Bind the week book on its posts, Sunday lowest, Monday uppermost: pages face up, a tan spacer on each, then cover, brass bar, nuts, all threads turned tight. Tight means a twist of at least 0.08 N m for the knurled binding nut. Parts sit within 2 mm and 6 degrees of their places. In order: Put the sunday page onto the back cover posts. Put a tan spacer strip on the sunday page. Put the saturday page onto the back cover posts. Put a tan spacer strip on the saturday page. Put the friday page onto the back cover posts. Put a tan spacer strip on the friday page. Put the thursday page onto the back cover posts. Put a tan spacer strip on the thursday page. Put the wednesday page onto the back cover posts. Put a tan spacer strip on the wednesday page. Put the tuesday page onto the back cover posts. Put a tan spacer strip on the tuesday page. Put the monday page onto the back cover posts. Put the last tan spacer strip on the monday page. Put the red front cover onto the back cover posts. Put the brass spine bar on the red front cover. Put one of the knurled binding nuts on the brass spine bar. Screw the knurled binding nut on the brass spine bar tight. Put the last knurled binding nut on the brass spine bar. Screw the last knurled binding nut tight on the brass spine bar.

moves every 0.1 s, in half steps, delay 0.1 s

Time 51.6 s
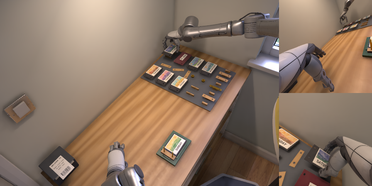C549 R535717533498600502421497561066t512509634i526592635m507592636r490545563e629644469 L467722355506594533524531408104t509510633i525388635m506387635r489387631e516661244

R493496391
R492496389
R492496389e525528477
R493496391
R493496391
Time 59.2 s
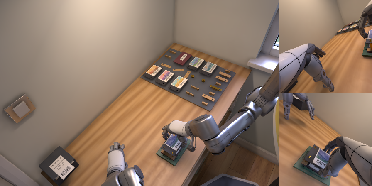C549 R523722374498600501421498562066t512509634i526592635m507592636r490545563e620690400 L466722354506594533524531408104t509510633i525388635m506387635r489387631e516661244

R501510501
R501516501
R504520502
R503522500
R503522500
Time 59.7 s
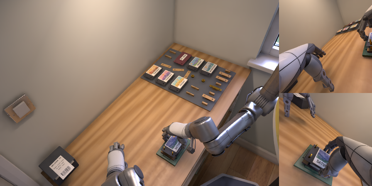C549 R523726374498600501421498562066t512509634i526592635m507592636r490545563e621690400 L466722354506594533524531408104t509510633i525388635m506387635r489387631e516661244

R503518500
R503512500
R501508501e494498508
hold
R501500501
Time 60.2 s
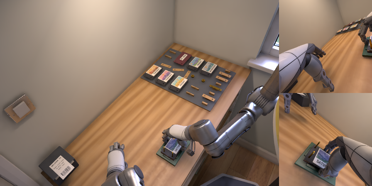C549 R523730374498600501421498562066t512509634i526591635m507592635r490545563e621690401 L466722354506594533524531408104t509510633i525388635m506387635r489387631e516661244

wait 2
R503498500500500500500t501504500i499498500m500498500
Rt500499500i500500501m500499500
R503496500i500501500m500501500
R503494500
R501488501t500499500i500501499m500502500
R501480501i500502500
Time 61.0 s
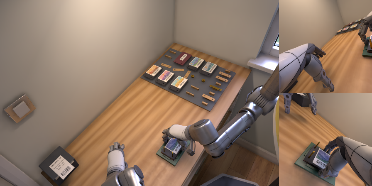C549 R523729374498600501421498562069t512508634i526593635m507593636r490545563e621690401 L466722354506594533524531408104t509510633i525388635m506387635r489387631e516661245

R503470500t500497500i500503500m500503500
R503458503t500498500i500503500m500503500r500499504
R505440514i500502500r500499506
R510430531r500499506e492498518
R521454563r500500504e513492546
